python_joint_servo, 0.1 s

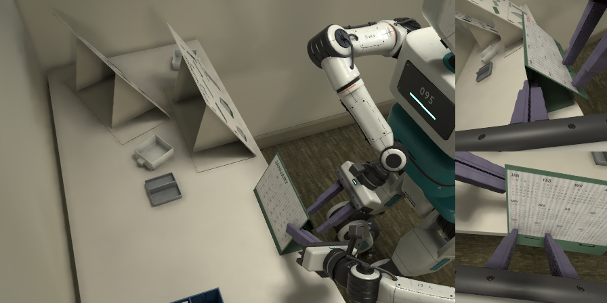R joints 109 -12 -118 109 -116 77 -48, 420 66 50, 64 -3 -77, -5 -100 0, 52. L joints 70 56 -86 94 -41 42 -102, 505 90 83, 14 -87 -47, -92 5 -38, 1. Torso joints 308. Camera 851 598 1033, -22 -63 -74, -94 33 0
right.servo_j([1.909, -0.216, -2.064, 1.907, -2.025, 1.349, -0.834])
right.gripper.move(0.052)
left.servo_j([1.228, 0.973, -1.509, 1.645, -0.712, 0.729, -1.772])
left.gripper.move(0.001)
torso.move(0.308)

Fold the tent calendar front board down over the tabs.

right.servo_j([1.906, -0.214, -2.069, 1.894, -2.029, 1.340, -0.844])
left.servo_j([1.229, 0.971, -1.511, 1.642, -0.713, 0.734, -1.770])
left.gripper.move(0.000)
